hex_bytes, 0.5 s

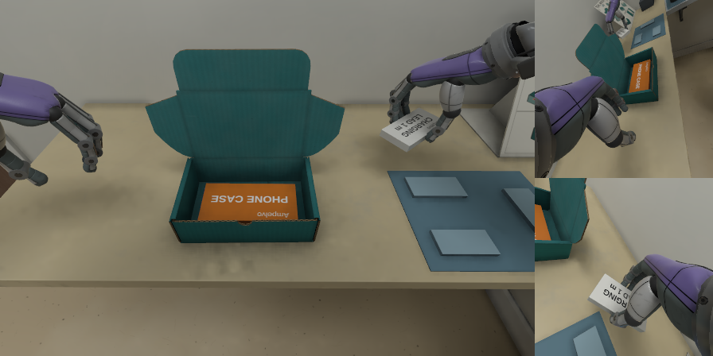R 252 266 374, 1 100 1, -62 -1 79, 49, tips 15 13 125, 21 77 125, 4 77 125, -13 77 121. L -256 230 231, 0 100 0, -87 0 -50, 39, tips 15 -20 124, 21 -74 125, 4 -74 125, -13 -75 121. Base. Head 0 47. Camera 1143, 0 73 68, 100 0 0

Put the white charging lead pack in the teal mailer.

D025D47FB8057EDBB3A4C800800800800800800800800800800800800800800800800800800966800800800800800800800800800800800800800800800800800
